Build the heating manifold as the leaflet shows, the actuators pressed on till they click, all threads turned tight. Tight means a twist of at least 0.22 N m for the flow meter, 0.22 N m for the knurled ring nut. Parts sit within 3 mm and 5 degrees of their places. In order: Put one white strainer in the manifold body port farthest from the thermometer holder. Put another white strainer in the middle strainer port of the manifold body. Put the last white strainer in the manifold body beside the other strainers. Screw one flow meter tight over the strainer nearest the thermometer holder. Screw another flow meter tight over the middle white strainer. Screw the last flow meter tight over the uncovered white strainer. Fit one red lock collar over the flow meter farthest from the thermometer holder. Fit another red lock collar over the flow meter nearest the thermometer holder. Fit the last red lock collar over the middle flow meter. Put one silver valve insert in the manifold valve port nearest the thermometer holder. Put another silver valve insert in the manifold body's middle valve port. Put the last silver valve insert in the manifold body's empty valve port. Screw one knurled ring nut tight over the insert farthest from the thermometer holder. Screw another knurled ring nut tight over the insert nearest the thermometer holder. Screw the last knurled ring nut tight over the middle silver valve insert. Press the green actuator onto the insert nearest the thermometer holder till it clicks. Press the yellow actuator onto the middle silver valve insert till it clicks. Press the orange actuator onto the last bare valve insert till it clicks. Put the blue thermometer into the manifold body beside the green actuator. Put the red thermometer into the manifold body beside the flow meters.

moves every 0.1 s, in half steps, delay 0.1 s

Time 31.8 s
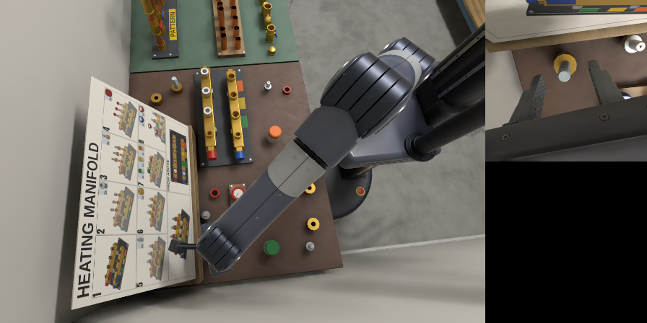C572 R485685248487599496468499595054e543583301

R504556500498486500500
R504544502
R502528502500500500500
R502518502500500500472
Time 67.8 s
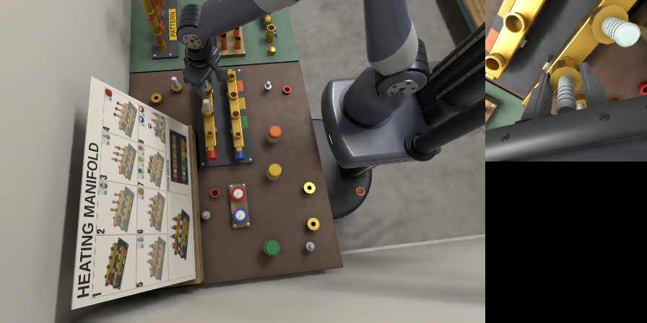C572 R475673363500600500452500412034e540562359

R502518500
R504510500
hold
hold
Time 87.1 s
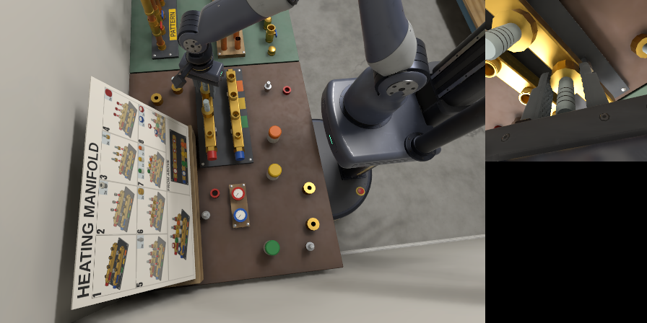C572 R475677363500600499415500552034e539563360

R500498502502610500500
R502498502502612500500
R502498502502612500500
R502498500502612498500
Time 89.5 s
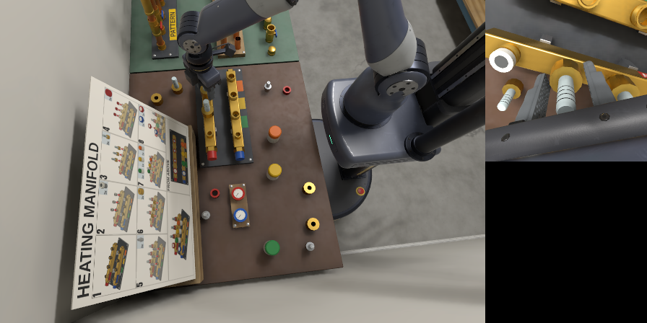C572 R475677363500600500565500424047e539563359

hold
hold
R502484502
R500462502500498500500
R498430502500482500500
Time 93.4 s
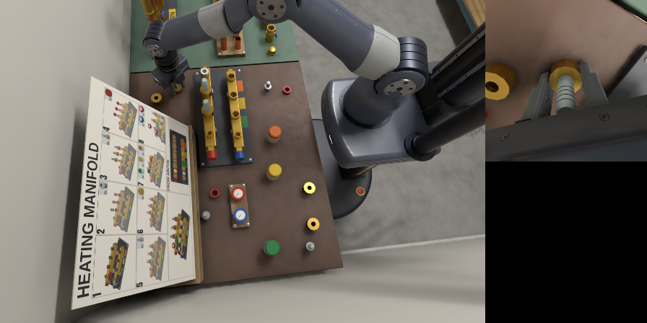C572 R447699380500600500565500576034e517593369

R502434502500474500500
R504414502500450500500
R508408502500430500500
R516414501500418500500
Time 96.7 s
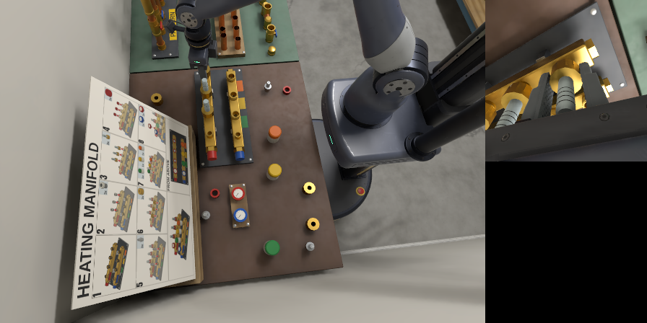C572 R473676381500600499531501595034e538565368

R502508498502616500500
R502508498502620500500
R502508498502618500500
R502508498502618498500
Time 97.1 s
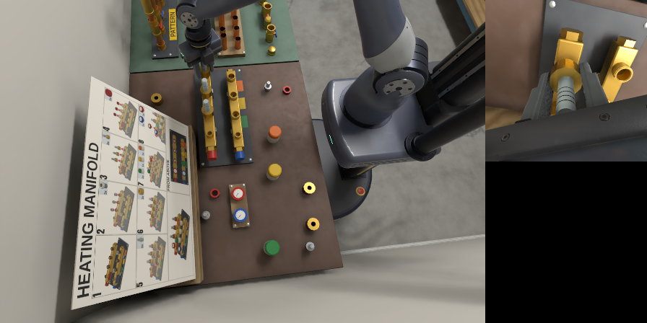C572 R473676381499600499593501537034e538565368

R502508500502618498500
R502506500502620498500
R500506500502616498500
R500506500500616498500
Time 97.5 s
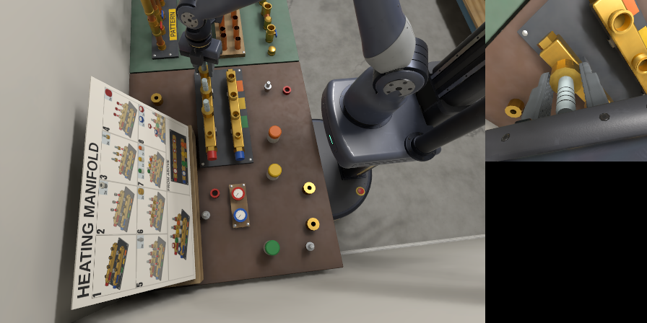C572 R472676381499600500589501454034e538565368

R500506500500620498500
R500506500500614498500
R500506500500598498500
R500506500500578498500
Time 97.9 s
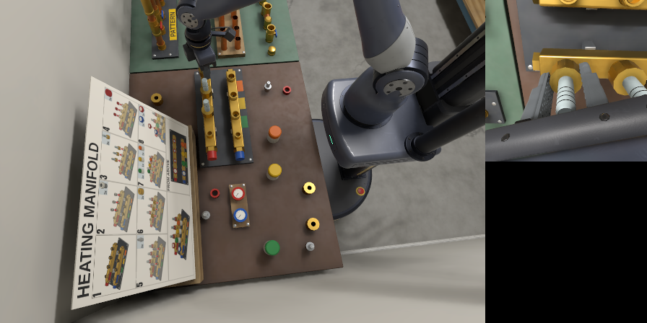C572 R472676381499600500527500404034e538565368

R500506500500544498500
hold
hold
hold
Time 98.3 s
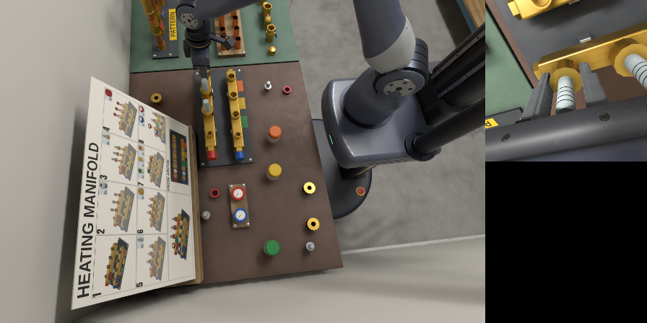C572 R472676381499600500508500400034e538565368

R500506500500502498510
hold
hold
R502500500
R504498500500474500500
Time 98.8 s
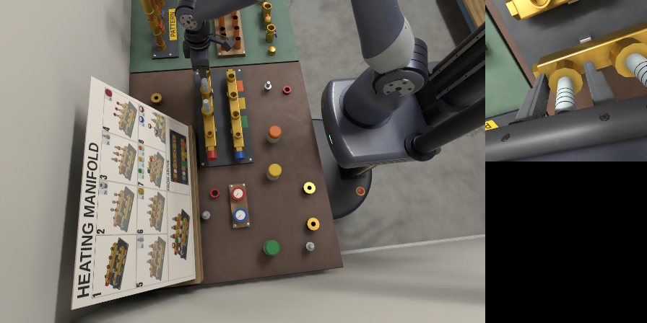C572 R472677381500600500507500400044e537566368

R502498500498430500500
R502498500498398500500
R502498500500386500500
R502498498500384502500
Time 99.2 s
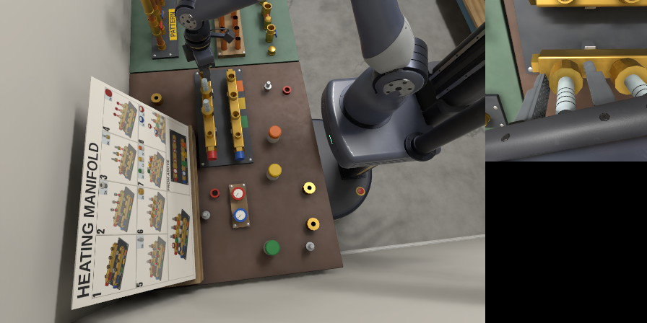C572 R472677381500600500558500419044e537566368

R502498500498388500500
R504498500498388500500
R502498500500386500500
R502498500500384500500
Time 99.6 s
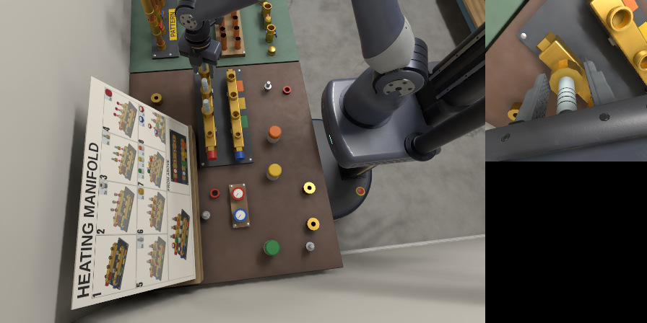C572 R473677381500600500599500490044e537565368

R502498502498388500500
R502498502498386500500
R502498500500388500500
R502498500500386500500
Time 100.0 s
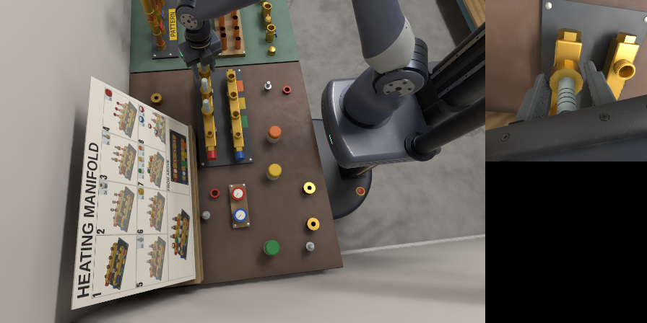C572 R473676381500600500574500567044e538565368

R502498500498386500500
R502498502498386500500
R502498502500386500500
R502498500500386500500
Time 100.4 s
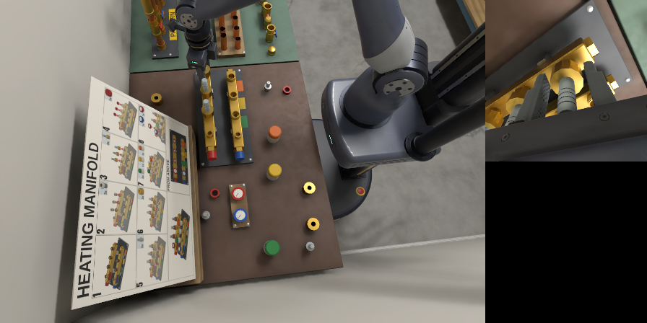C572 R473676381500600500497500600044e538565368

R502500500500388500500
R502500500498386500500
R502498500498388500500
R500498502500388502500
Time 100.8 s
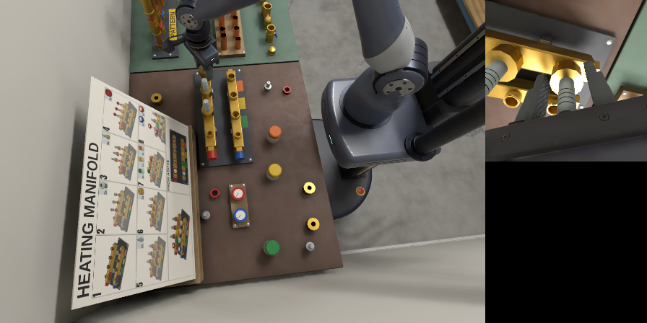C572 R473676381500600500424500565044e538565368

R500498500500388502500
R502498500500386500500
R502498500500384500500
R502498500500386500500
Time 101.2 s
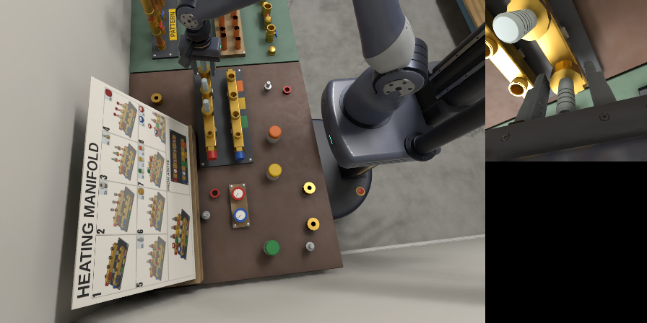C572 R473676381500600500401500485044e538565368

R502498500498388500500
R500498500498398500500
R500498500500414500500
R502498500500440500482
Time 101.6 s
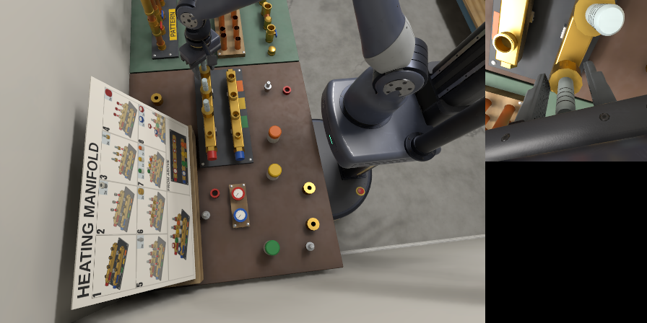C572 R472676381500600500440500420044e538565368

R502498500500474500500
hold
hold
R502498500500526500500
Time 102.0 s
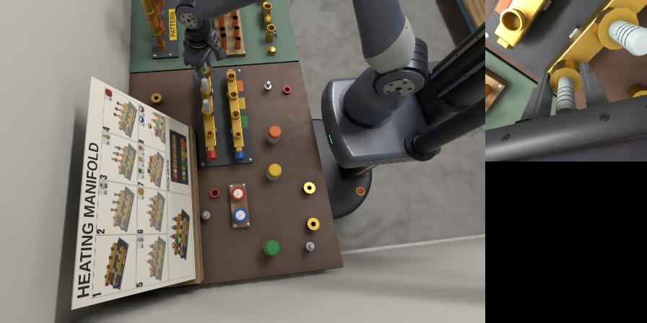C572 R473676381500600500457500410034e538565368

R502498500500572500491
R502498500500604500500
R502498500500612500500
R502498500502614500500
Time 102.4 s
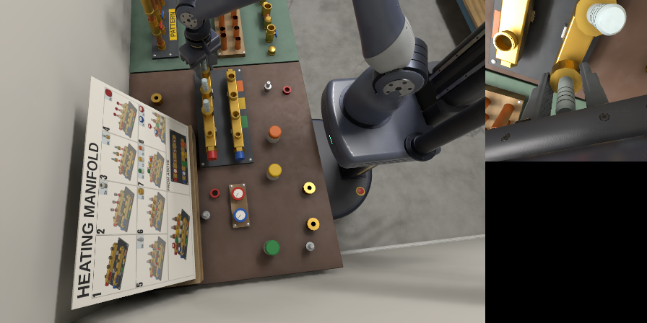C572 R473676381500600499415500447034e538565368

R502498500502612500500
R502498500502612500500
R502498500502614500500
R502498500502616500500
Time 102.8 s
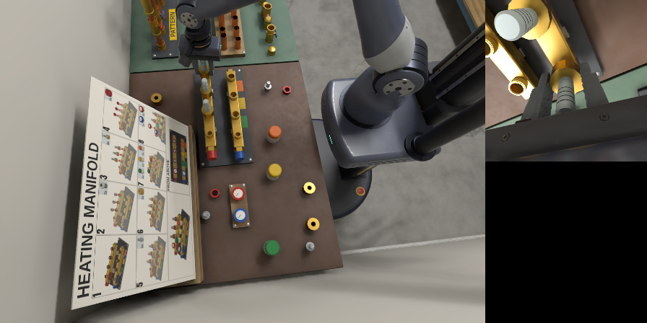C572 R473676381500600499404500527034e538565368

R502498500502614498500
R502498500502612498500
R502498500502614498500
R502498500502616498500
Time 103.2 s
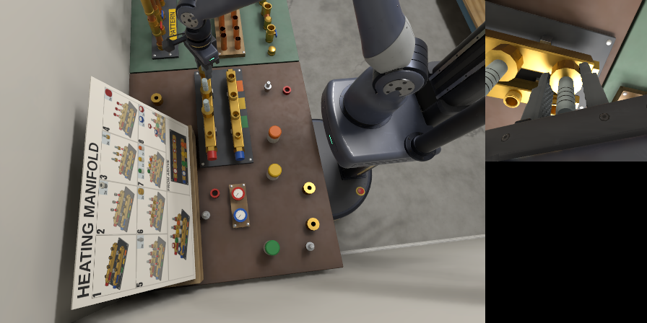C572 R473676381499600499456500590034e538565368

R502498500502616498500
R502498500502614500500
R502498500502612500500
R502498500502614500500
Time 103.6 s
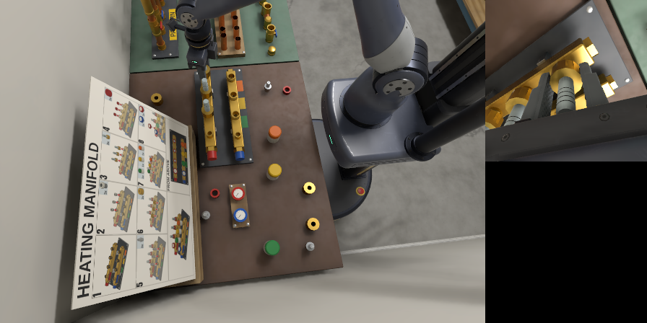C572 R473676381500600499539501592034e538565368

R502498500502616498500
R502498500502614498500
R502498500502614498500
R502498500502616498500
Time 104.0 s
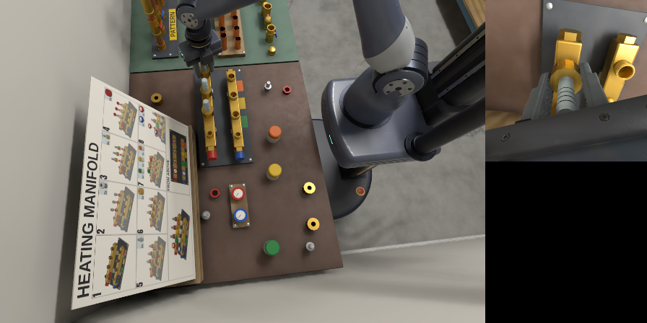C572 R473676381499600499595501532034e538565368

R502498500502616498500
R502498500500616498500
R502498500500614498500
R502498500500612498500
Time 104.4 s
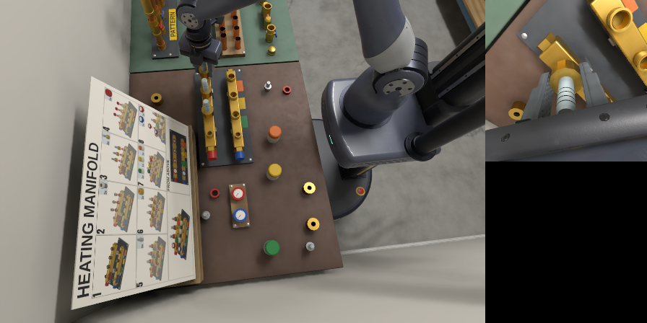C572 R473676381499600500586501450034e538565368

R502498500500614498500
R502498500500606498500
R502498500500586498500
R502498500500560498500
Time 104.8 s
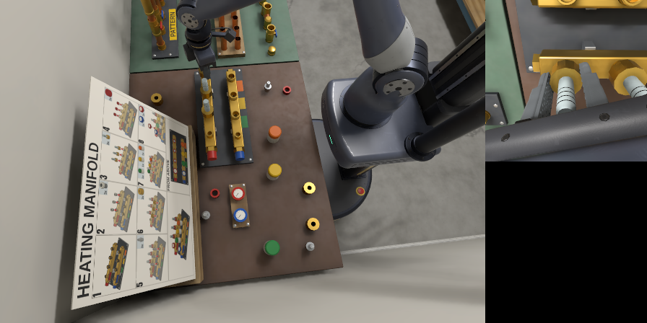C572 R473676381499600500525500403034e538565368

hold
R502498500500506498500
hold
hold
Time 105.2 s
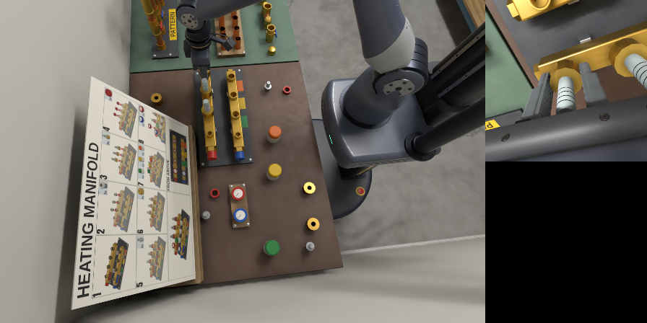C572 R473676381499600500506500400034e538565368

R502498500500500500510
hold
hold
hold
R502500500500476498500
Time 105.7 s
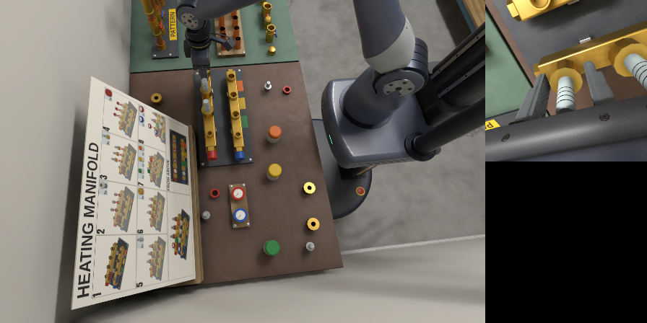C572 R473676381499600500506500400044e538565368

R502500500500432498500
R502500500498400500500
R502498500498388500500
R502498500500388500500
